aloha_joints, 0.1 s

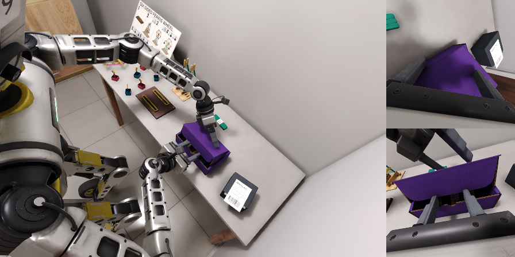R joints 44 41 -89 117 -21 -62 87, 462 -71 80, 87 26 -42, 28 -96 -1, 54. L joints 78 12 -98 61 104 -43 21, 569 -54 92, 18 -56 -81, -37 -80 48, 105. Torso joints 339. Base. Camera 248 -371 783, 31 46 -83, 91 -40 11
[1.369, 0.208, -1.708, 1.059, 1.819, -0.753, 0.368, 0.96, 0.772, 0.709, -1.548, 2.049, -0.360, -1.084, 1.518, 0.49, 0.339, 0.000, 0.000, 0.000]

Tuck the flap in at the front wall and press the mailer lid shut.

[1.345, 0.199, -1.706, 1.039, 1.818, -0.747, 0.348, 0.95, 0.777, 0.708, -1.546, 2.045, -0.352, -1.082, 1.515, 0.49, 0.339, 0.000, 0.000, 0.000]
